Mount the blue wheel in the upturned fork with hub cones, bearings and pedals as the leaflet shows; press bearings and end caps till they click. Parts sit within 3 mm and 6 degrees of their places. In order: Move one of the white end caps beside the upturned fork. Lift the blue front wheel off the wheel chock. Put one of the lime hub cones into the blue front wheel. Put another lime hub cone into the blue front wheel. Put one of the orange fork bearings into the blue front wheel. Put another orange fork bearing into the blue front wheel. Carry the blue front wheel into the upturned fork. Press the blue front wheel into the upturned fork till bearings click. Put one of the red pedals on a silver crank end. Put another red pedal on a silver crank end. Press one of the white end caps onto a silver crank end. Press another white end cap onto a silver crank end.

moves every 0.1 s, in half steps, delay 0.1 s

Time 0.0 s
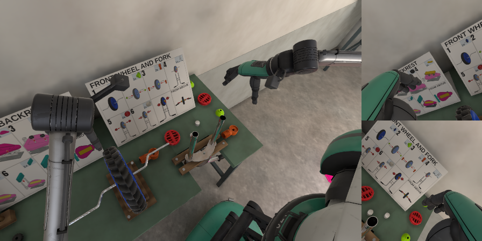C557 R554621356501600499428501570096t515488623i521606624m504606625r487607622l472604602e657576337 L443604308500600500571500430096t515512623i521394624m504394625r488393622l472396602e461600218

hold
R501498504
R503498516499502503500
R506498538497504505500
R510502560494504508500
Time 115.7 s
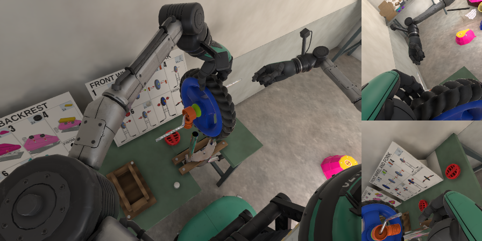C557 R576625375424500435452567556018t515524625i515570626m506544575r490540566l479539560e655610313 L523596342499600498415498447044t515483624i521425626m505424625r488425622l472429609e468554257

R491506492472524499500
R491506492472524499500
R491506492472524499500
R491506492474524498500
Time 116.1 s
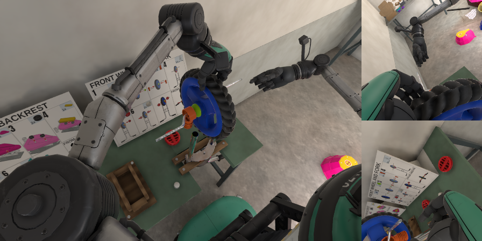C557 R574626374413490451463578550018t515524625i515570626m506544575r490540566l479539560e658612307 L523596342499600498415498447044t515483624i521425626m505424625r488425622l472429609e468554257

R491506492474524498500
R490504491472524499500
R490504491474522498500
R494502494479518501500
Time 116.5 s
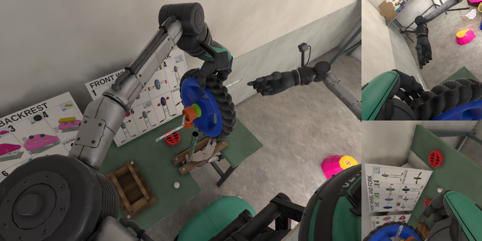C557 R571627373406484470472588539018t515524625i515570626m506544575r490540566l479539560e660613301 L523596342499600498415498447044t515483624i521425626m505424625r488425622l472429609e468554257

R496502495485514501500
hold
hold
R500498500500500500500
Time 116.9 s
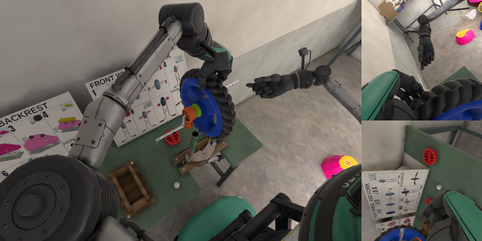C557 R571627373404482479476591533018t515524625i515570626m506544575r490540566l479539560e661614297 L523596342499600498415498447044t515483624i521425626m505424625r488425622l472429609e468554257

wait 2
R489494504497500499500
R475490508
R461486509496500499500
R453484505496500499500
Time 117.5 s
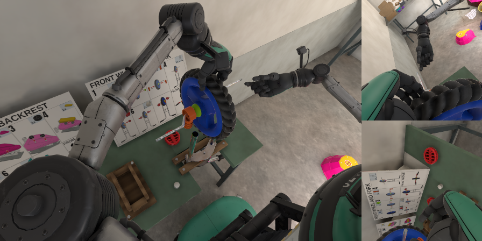C557 R568626374404482480476592532018t515524625i515570626m506544575r490540566l479539560e660614299 L523596342499600498415498447044t515483624i521425626m505424625r488425622l472429609e468554257

R451488491
R453494478
R454496471
R456496468
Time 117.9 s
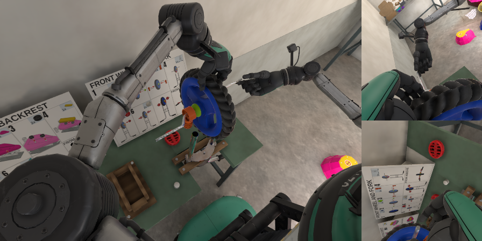C557 R558624372404482480476592530018t515524625i515570626m506544575r490540566l479539560e656615302 L523596342499600498415498447044t515483624i521425626m505424625r488425622l472429609e468554257

R464498474
R475498483
R489500491
hold
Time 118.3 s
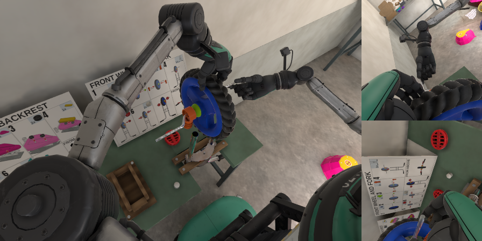C557 R550624367404482480477592530018t515524625i515570626m506544575r490540566l479539560e654616301 L523596342499600498415498447044t515483624i521425626m505424625r488425622l472429609e468554257

hold
hold
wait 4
Rt500506500i500494500
R502500499498502501500
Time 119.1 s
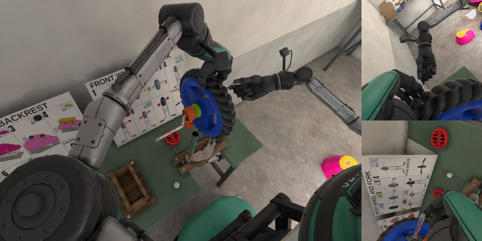C557 R550624367404482480477592530018t515524625i515570626m506544575r490540566l479539560e654616301 L523596342499600498415498447044t515483624i521425626m505424625r488425622l472429609e468554257

Rt500503500i500497500
R499498498500500500500t500506499i500494499m500500499r500500499l500500499
R494498494t500502500i500499500m499500500r500500499
R485500486t500501500r500501500
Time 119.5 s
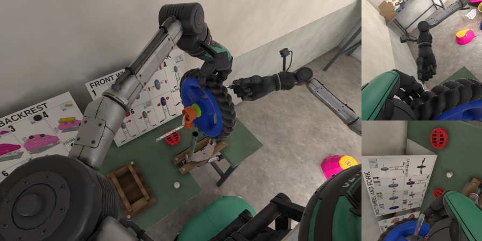C557 R550624367404482481477593529010t515529624i515564626m506544574r490540566l479539560e654616301 L523596342499600498415498447044t515483624i521425626m505424625r488425622l472429609e468554257

R477500482r500500501
R474500479l500500501
R474498479m501500500
R473498477
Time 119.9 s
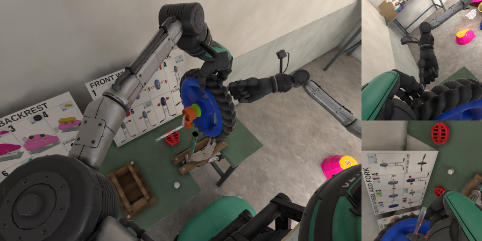C557 R546624364404482481477593530008t515530624i516563626m506544574r490540566l479539559e653617300 L523596342499600498415498447044t515483624i521425626m505424625r488425622l472429609e468554257

R482496477
R489494474
R495492472
R496492474500498500500
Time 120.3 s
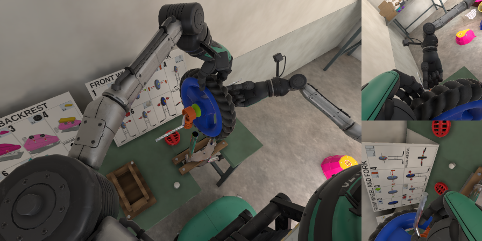C557 R542623359404482481477593530008t515530624i516563626m507544574r490540567l479539560e652618298 L523596342499600498415498447044t515483624i521425626m505424625r488425622l472429609e468554257

R497494473
R498494475
R497494480
R497496486
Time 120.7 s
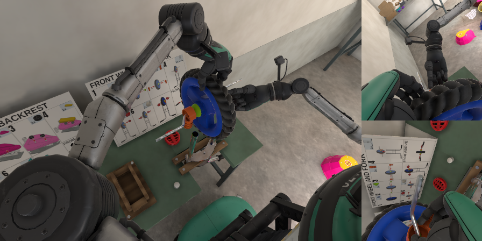C557 R541622353404482480477593529008t515530624i516563626m507544574r490540567l479539560e654618296 L523596342499600498415498447044t515483624i521425626m505424625r488425622l472429609e468554257

R499498492
hold
hold
hold
